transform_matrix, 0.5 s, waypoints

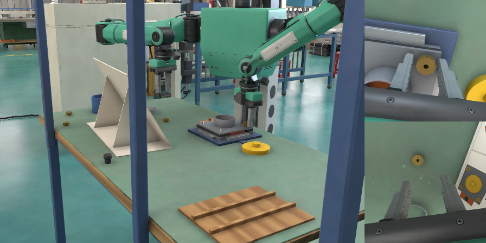R 444 -139 922, 1 0 -100, 99 -12 1, 42. L 394 215 834, -1 -2 -100, 42 91 -2, 34. Base. Camera 1730 880 1262, -78 -56 -28, -58 81 1
right matrix: 0.121 0.993 0.009 0.444 0.993 -0.121 -0.002 -0.139 -0.001 0.010 -1.000 0.922; gripper: 0.042
left matrix: -0.907 0.421 -0.012 0.394 0.421 0.907 -0.020 0.215 0.003 -0.023 -1.000 0.834; gripper: 0.034
base: 0.000 0.000 0.000

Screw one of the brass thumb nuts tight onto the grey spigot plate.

right matrix: 0.122 0.993 0.009 0.444 0.993 -0.122 -0.003 -0.139 -0.001 0.009 -1.000 0.922
left matrix: -0.738 -0.675 -0.011 0.394 -0.674 0.738 -0.016 0.215 0.019 -0.004 -1.000 0.833
